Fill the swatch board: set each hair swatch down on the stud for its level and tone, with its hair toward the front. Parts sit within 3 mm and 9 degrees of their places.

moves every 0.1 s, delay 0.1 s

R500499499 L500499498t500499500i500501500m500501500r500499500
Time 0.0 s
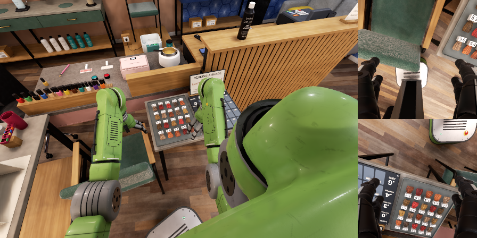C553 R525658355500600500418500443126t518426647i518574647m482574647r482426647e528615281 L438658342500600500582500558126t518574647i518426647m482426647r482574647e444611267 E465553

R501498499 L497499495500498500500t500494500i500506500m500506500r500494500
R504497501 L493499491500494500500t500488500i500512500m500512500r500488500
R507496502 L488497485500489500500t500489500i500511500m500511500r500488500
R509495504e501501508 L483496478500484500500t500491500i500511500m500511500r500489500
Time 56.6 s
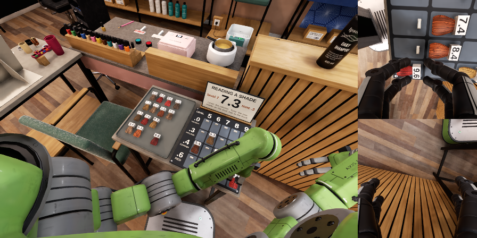C556 R633652290500600500402500518126t518426647i518574647m482574647r482426647e570611251 L548657293500600497541503591023t519519646i518481647m482481646r482519646e482619267 E510556

L452499526501500501500
L451500526
L451500526
L451500526
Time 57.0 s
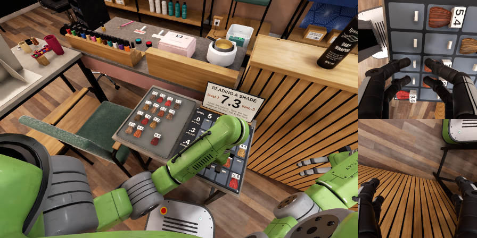C556 R634652290500600500402500518126t518426647i518574647m482574647r482426647e571611251 L530656304500600497540502591023t519519646i518481647m482481646r482519646e469618266 E510556

L451500526501500501500
L451501526
L451501527
L451500527501500501500
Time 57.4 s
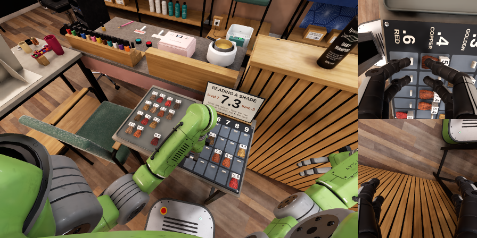C556 R634652290500600500402500519126t518426647i518574647m482574647r482426647e571611251 L510656315500600498540502591023t519519646i518481647m482481646r482519646e459618264 E510556

L451500527
L451500526
Re500501500 L451500526501501501500e492491499
L451500526e494496502
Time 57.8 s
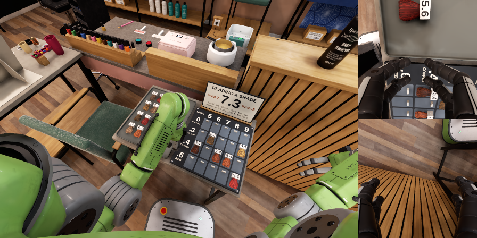C556 R634652290500600500402500519126t518426647i518574647m482574647r482426647e571611251 L490656326500600498541501591023t519519646i518481647m482481646r482519646e454616263 E510556

L455502524502500500500e496501505
L460505521
L471507514
L484509508
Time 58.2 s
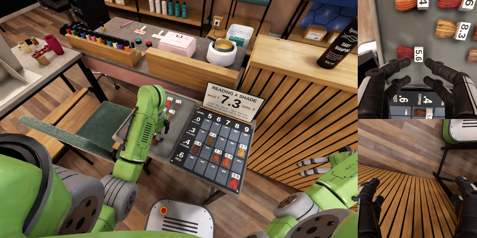C556 R634652290500600500402500518126t518426647i518574647m482574647r482426647e571612251 L473657336501600499541500591023t519519646i518481647m482481646r482519646e452615265 E510556

L493508503
hold
hold
L499504500
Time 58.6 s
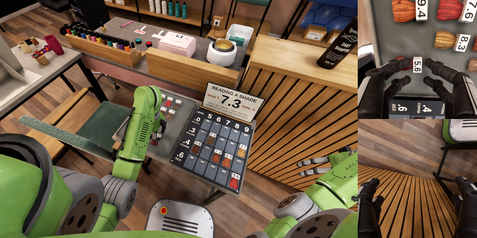C556 R634652290500600500402500518126t518426647i518574647m482574647r482426647e571612251 L470660338500600500541500591023t519519646i518481647m482481646r482519646e452617265 E510556

L499508500500499500500
L499510500
L499508500
L499506499
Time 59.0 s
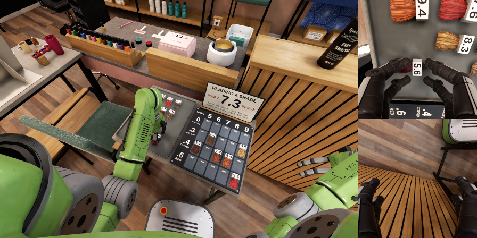C556 R634652290500600500402500519126t518426647i518574647m482574647r482426647e571612251 L470664338500600499540500592023t519519646i518481647m482481646r482519646e452618265 E510556

L499504499
hold
hold
hold
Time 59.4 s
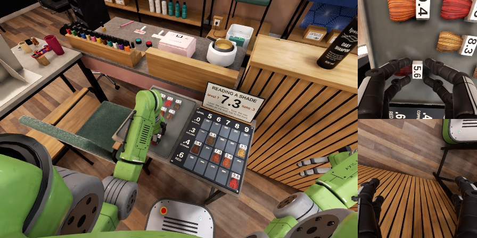C556 R634652290500600500402500519126t518426647i518574647m482574647r482426647e571612251 L470665338500600500540500592023t519519646i518481647m482481646r482519646e451620265 E510556

Lt500496500i500505500m500504500r500496500
hold
Lt500496500m500504500r500496500
Li500503499m500503499
Li500503499m500503499r500497499
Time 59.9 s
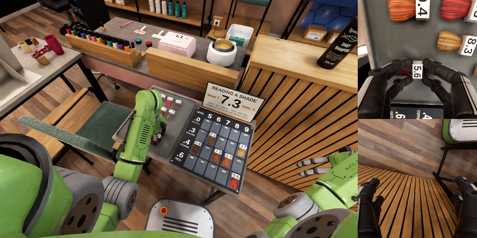C556 R634652290500600500402500518126t518426647i518574647m482574647r482426647e571612251 L470665338500600500540500592016t519516646i518484647m482484646r482516646e451620265 E510556

Lt500498499i500504499m500503499
L499496500
L499489500
L504482496
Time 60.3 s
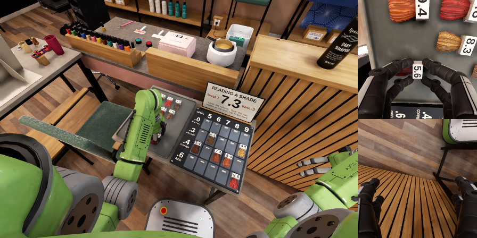C556 R634652290500600500402500519126t518426647i518574647m482574647r482426647e571612251 L470664338500600500540500592014t519515646i518485647m482486646r482515646e451619265 E510556

L512475490
L524478482
L536487475
L543496471
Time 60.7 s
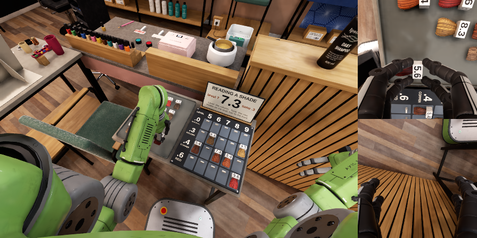C556 R634652290500600500402500519126t518426647i518574647m482574647r482426647e571612251 L477655333500600500540500592014t519515646i518485647m482486646r482515646e452615264 E510556

L545498470500501500500
L545500469500502500500
L545500469
L542503471499501499500
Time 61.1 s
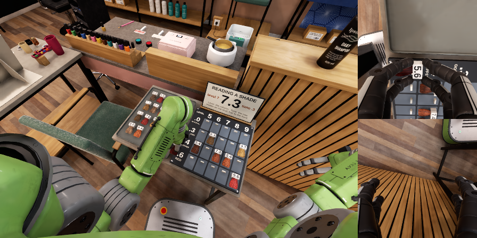C556 R634652290500600500402500518126t518426647i518574647m482574647r482426647e571612251 L496655320499600501542500591014t519515646i518485647m482486646r482515646e453616261 E510556

L537507474499501499500e507504501
L526511481499501499500e505503500
L514512490e501504499
L504510496e499504499
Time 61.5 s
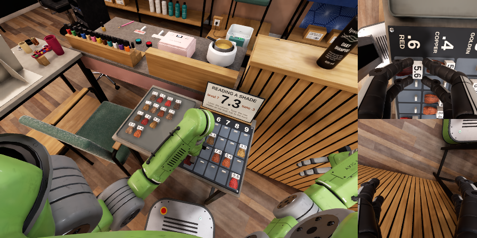C556 R634652290500600500402500518126t518426647i518574647m482574647r482426647e571612251 L510658311499600500543500590014t519515646i518485647m482486646r482515646e456617261 E510556

L500505499
hold
hold
hold
L499502499500500499500
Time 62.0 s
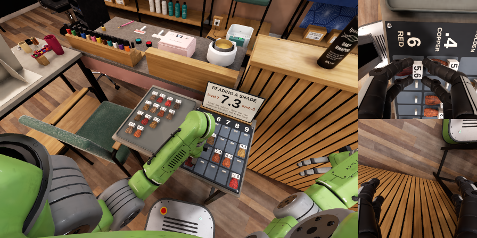C556 R634652290500600500402500519126t518426647i518574647m482574647r482426647e571612251 L510660311500600500543500590014t519515646i518485647m482486646r482515646e456618261 E510556

L498504498
L498505499
L499505499
L499505499
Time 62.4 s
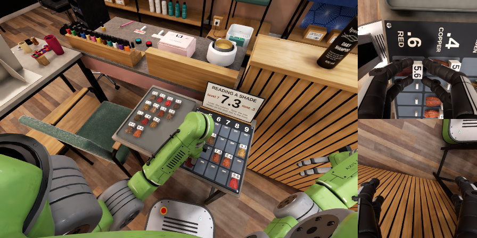C556 R634652290500600500402500519126t518426647i518574647m482574647r482426647e571612251 L510662311500600500543500590014t519515646i518485647m482486646r482515646e455619260 E510556

L499505499
L499503499
hold
hold
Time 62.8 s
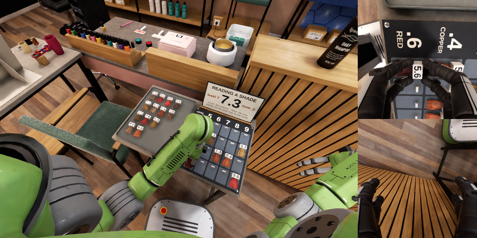C556 R634652290500600500402500519126t518426647i518574647m482574647r482426647e571612251 L510663311500600500543500590014t519515646i518485647m482486646r482515646e455620260 E510556

Lt500499500i500501500m500501500r500499500
Lt500499500i500500501m500499500r500499500
Lt500501500i500499500r500501500
Lt500502500i500498500m500498500r500502500
Lt500503500i500498499m500497500r500503500
Lm500498500
Li500497500m500498500
Lt500501500m500498500r500501500
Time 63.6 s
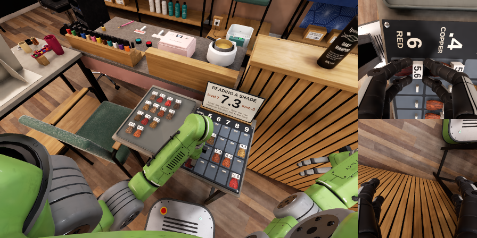C556 R634652290500600500402500519126t518426647i518574647m482574647r482426647e571612251 L510664310500600500543500590019t519518646i518483646m482483646r482518646e455620260 E510556

L499496500r500501500
L499489500
L493483506
L484482517
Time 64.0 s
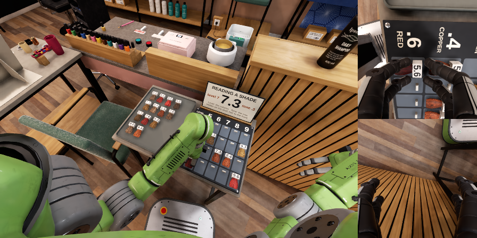C556 R634652290500600500402500519126t518426647i518574647m482574647r482426647e571612251 L510662311500600500543500590022t519519646i518481647m482481646r482519646e455619260 E510556

L474487528
L467494536500501500500
L463498541500502500500
L462499542
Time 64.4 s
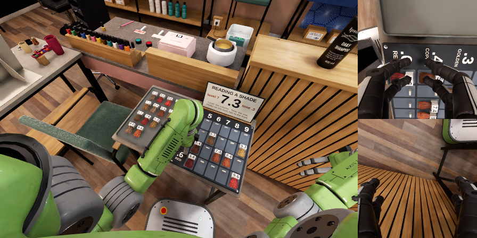C556 R634652290500600500402500518126t518426647i518574647m482574647r482426647e571612251 L501656321501600499543500590022t519519646i518481647m482481646r482519646e455615263 E510556

L462499542501501501500
L462499542501502501500
L462500542
L462500542
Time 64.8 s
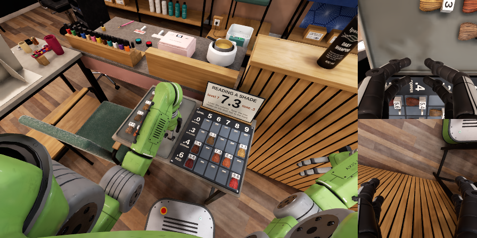C556 R634652290500600500402500519126t518426647i518574647m482574647r482426647e571612251 L486656339501600499545501589022t519519646i518481647m482481646r482519646e456613271 E510556

L464501540502501500500
L468502536502502501500
L476505527
L485509516501501501500
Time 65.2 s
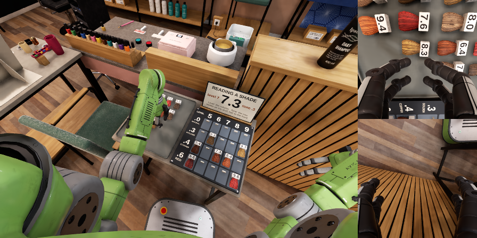C556 R634652289500600500402500519126t518426647i518574647m482574647r482426647e571612251 L471657356501600499547501588023t519519646i518481647m482481646r482519646e455611283 E510556

L493508507
L498504502
hold
hold
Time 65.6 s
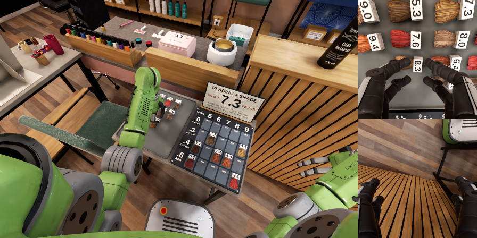C556 R634652289500600500402500519126t518426647i518574647m482574647r482426647e571612251 L467660361500600499548501588023t519519646i518481647m482481646r482519646e454612286 E510556

hold
L499504500500501500500
L498508500500502499500
L498509500
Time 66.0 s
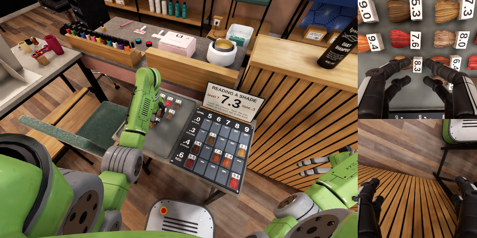C556 R634652289500600500402500519126t518426647i518574647m482574647r482426647e571612251 L467661361500600500548500588023t519519646i518481647m482481646r482519646e454612286 E510556

L499508500501501500500
L499507500
L500505499
hold
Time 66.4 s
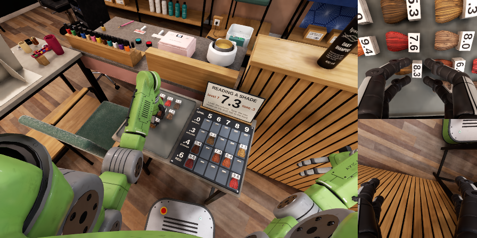C556 R634652289500600500402500519126t518426647i518574647m482574647r482426647e571612251 L467664361500600500550500587023t519519646i518481647m482481646r482519646e454614286 E510556

L499500499
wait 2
Lt500498500i500503500m500502500r500498500
Lt500495500i500505500m500504500r500496500
hold
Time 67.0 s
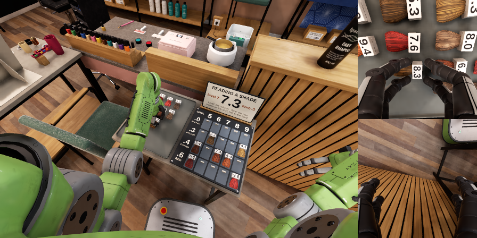C556 R634652289500600500402500519126t518426647i518574647m482574647r482426647e571612251 L467665361500600500550500587022t519519646i518481647m482481646r482519646e454614286 E510556

Lm500504500r500497500
Lt500498499i500504498r500497499
hold
L499498499i500503499m500501499
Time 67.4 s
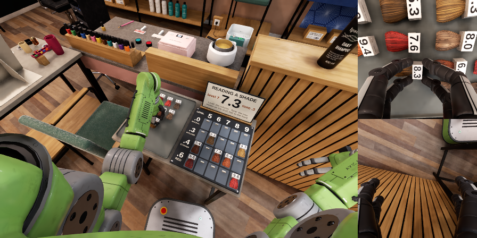C556 R634652289500600500402500519126t518426647i518574647m482574647r482426647e571612251 L467665361500600500550500587014t519515647i518485647m482485646r482515646e454614286 E510556

L500492499
L501485499
L511478495r500499500
L523475491
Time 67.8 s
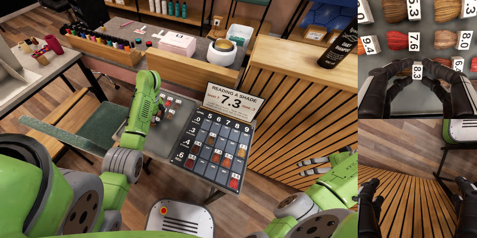C556 R634652289500600500402500519126t518426647i518574647m482574647r482426647e571612251 L467662361500600500550500587014t519515646i518485646m482484646r482515646e454613286 E510556

L537482485
L547492482
L552498480499499500500
L552499481499498499500
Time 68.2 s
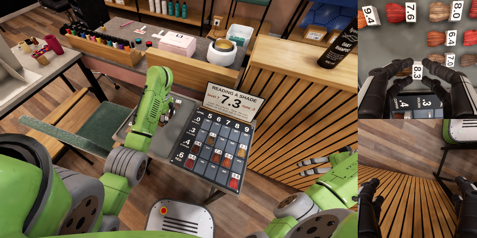C556 R634652289500600500402500519126t518426647i518574647m482574647r482426647e571612251 L481655356500600501550500587013t519515646i518486646m482484646r482515646e458610284 E510556

L552499481500498499500
L552500480
L551500480500499499500
L551499480500498499500
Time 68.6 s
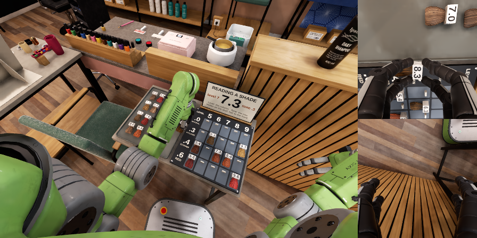C556 R634652289500600500402500518126t518426647i518574647m482574647r482426647e571612251 L504655348499600500548500588013t519515646i518486646m482484646r482515646e466611283 E510556

L551499480
L552499480500499499500
L552499481499498499500
L551499481
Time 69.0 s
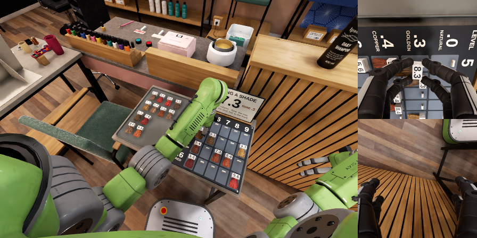C556 R634652290500600500402500519126t518426647i518574647m482574647r482426647e571612251 L526655339499600500546500589013t519515646i518486646m482484646r482515646e476611284 E510556

L551499481500499499500
L551500481501499499500
L545504482e527494501
L537508485500499498500e521495500
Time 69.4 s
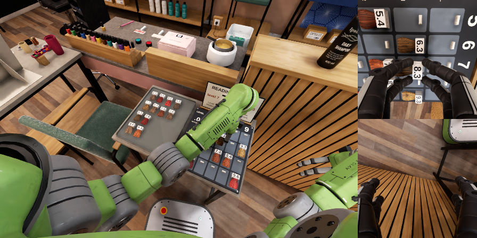C556 R634652289500600500402500519126t518426647i518574647m482574647r482426647e571612251 L548655331499600500544501590013t519515646i518486646m482484646r482515646e489609285 E510556

L522511491
L508512497
L500508500
hold
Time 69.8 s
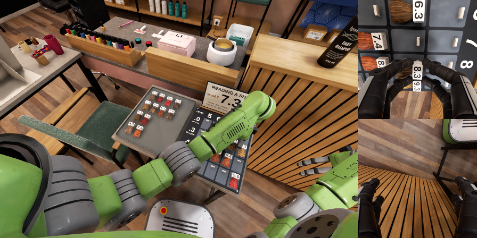C556 R633651290500600500402500519126t518426647i518574647m482574647r482426647e570611251 L558659327499600500543501590013t519515646i518486646m482484646r482515646e495608285 E510556

hold
hold
hold
hold
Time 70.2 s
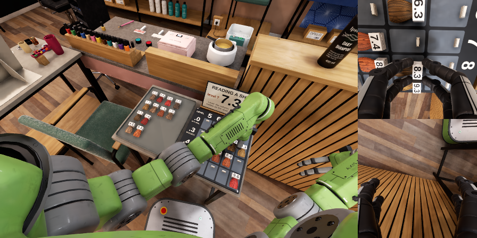C556 R634651290500600500402500519126t518426647i518574647m482574647r482426647e571611251 L559660327500600500543500590013t519515646i518486646m482484646r482515646e495608285 E510556

Lt500499500r500498499
L498499500
hold
L499499500
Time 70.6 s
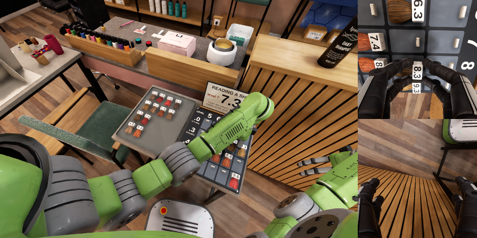C556 R634651290500600500402500519126t518426647i518574647m482574647r482426647e571611251 L558660328500600500543500590014t519515646i518486646m482484646r482515646e495609285 E510556

hold
hold
L498501499500498500500i500502500
L498503499500496499500
L498504499
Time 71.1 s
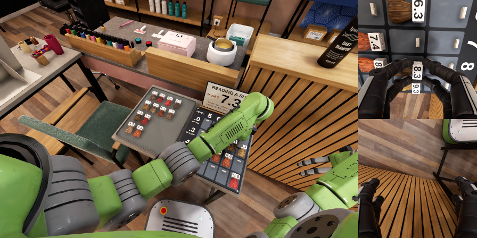C556 R634651290500600500402500519126t518426647i518574647m482574647r482426647e570611251 L558660328500600500541500591014t519515646i518485647m482484646r482515646e495609285 E510556

L499504499i500502499
L499505499
L499505499
L499503499
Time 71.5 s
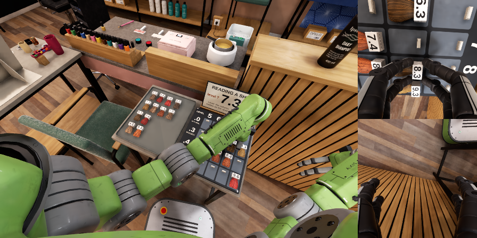C556 R634651290500600500402500519126t518426647i518574647m482574647r482426647e571611251 L558662328501600500540500592014t519515646i518486647m482484646r482515646e494610285 E510556

hold
Lm500502500
hold
Lm500501500r500499500
Lt500499500i500501500
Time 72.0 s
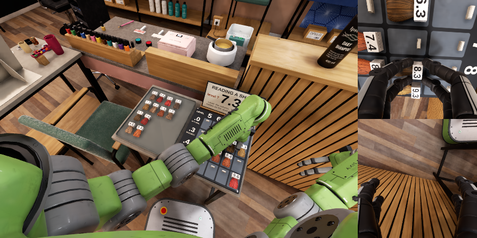C556 R634651290500600500402500519126t518426647i518574647m482574647r482426647e571611251 L558663328501600500540500592014t519515646i518486646m482485646r482515646e494611285 E510556

Lt500501500i500499500m500499500r500501500
Lt500502500i500498500m500498500r500501500
Lt500502500i500498500m500497500r500502500
Lt500503500i500497500r500503500
Li500497500m500499500r500502500
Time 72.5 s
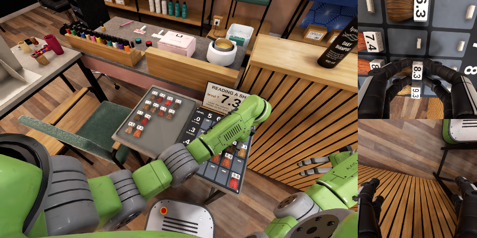C556 R634651290500600500402500519126t518426647i518574647m482574647r482426647e571611251 L558663327501600500540500592017t519517647i518484647m482482646r482517646e494610285 E510556

Li500497500m500499500r500502500
L499498500
L499492500
L497486501
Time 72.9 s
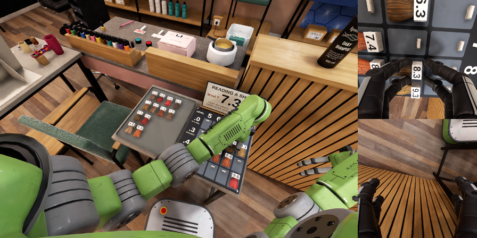C556 R634651290500600500402500519126t518426647i518574647m482574647r482426647e571611251 L558663328501600500540500592022t519519647i518481647m482481646r482519646e494610285 E510556

L487482506
L475483514
L463489521
L456496526
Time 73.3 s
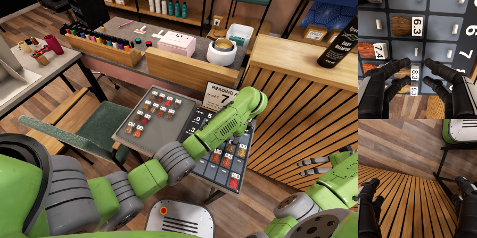C556 R633651290500600500402500519126t518426647i518574647m482574647r482426647e570611251 L552656332501600500540499592023t519519647i518481647m482481646r482519646e491609286 E510556

L453499528
L454499529
L454500529
L454500528
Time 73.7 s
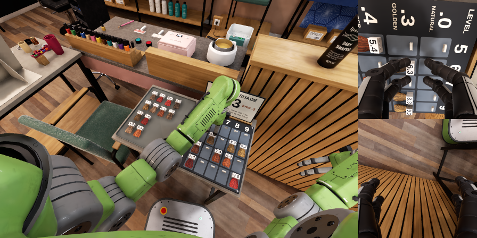C556 R634651289500600500402500519126t518426647i518574647m482574647r482426647e571611251 L535656342502600500540500592023t519519647i518481647m482481646r482519646e482610288 E510556

L453500528
L453499528
L453500528500501501500
L454499528
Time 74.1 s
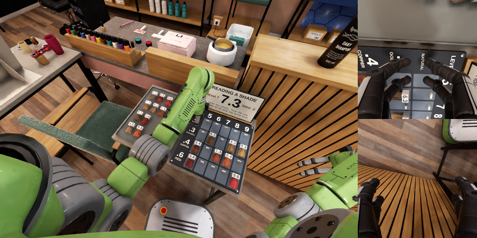C556 R634651289500600500402500519126t518426647i518574647m482574647r482426647e571611251 L514656356502600499540500592023t519519647i518481647m482481646r482519646e474610292 E510556

L454499529501500501500
L454500528
L459502524
L466504520
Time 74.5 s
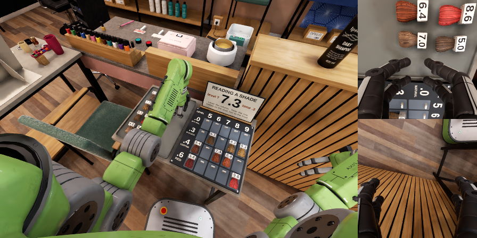C556 R634651289500600500402500519126t518426647i518574647m482574647r482426647e571611251 L495656368501600500540500591023t519519647i518481647m482481646r482519646e467608297 E510556

L477508513
L487509507
L495506502
hold
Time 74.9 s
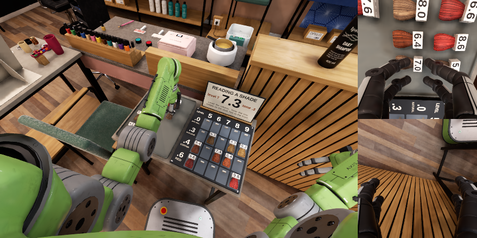C556 R634651289500600500402500519126t518426647i518574647m482574647r482426647e571611251 L487659374501600500540500591023t519519647i518481647m482481646r482519646e464608301 E510556

hold
hold
hold
hold
L498503500500501500500
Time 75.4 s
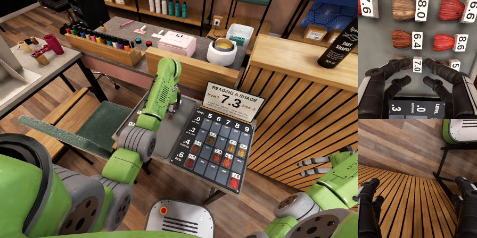C556 R634651289500600500402500519126t518426647i518574647m482574647r482426647e571611251 L487659374500600500540500591023t519519647i518481647m482481646r482519646e463609301 E510556

L498507501
L498509500500501500500
L499508500
L499507499
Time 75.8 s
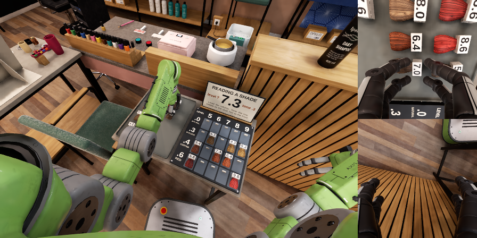C556 R634651289500600500402500519126t518426647i518574647m482574647r482426647e571611251 L486662374500600500542500591023t519519647i518481647m482481646r482519646e463610301 E510556

L499504499
L499502499
hold
hold
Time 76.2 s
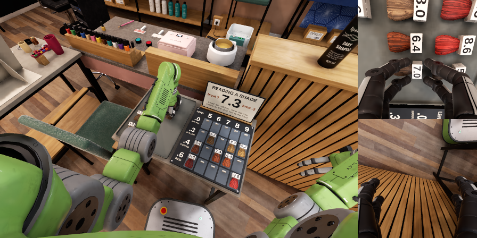C556 R634651289500600500402500519126t518426647i518574647m482574647r482426647e571611251 L486664374500600500542500591023t519519647i518481647m482481646r482519646e463611301 E510556

hold
Lt500495500i500505500m500504500r500496500
hold
Li500505500m500504500
Lt500498499i500504499m500503499r500497499
hold
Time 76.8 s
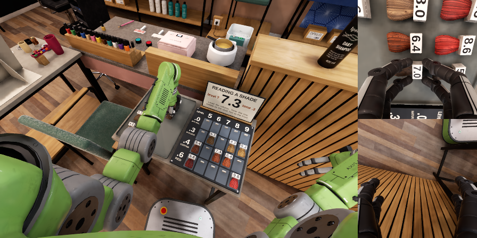C556 R634651289500600500402500519126t518426647i518574647m482574647r482426647e571611251 L486664374500600500542500591015t519515647i518484647m482484646r482516646e463611301 E510556

Lt500497499m500503499r500497499
L499495499i500503499
L499488499
L505480497r500498500
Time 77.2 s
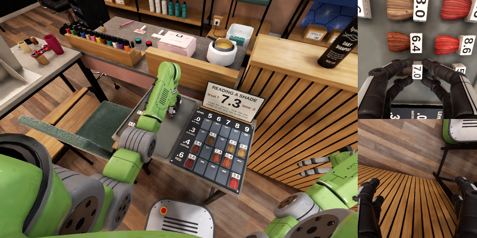C556 R634651289500600500402500519126t518426647i518574647m482574647r482426647e571611251 L486664374500600500542500591014t519514646i518485647m482485646r482515646e463611301 E510556

L515475493
L529478489
L542488484
L550496481
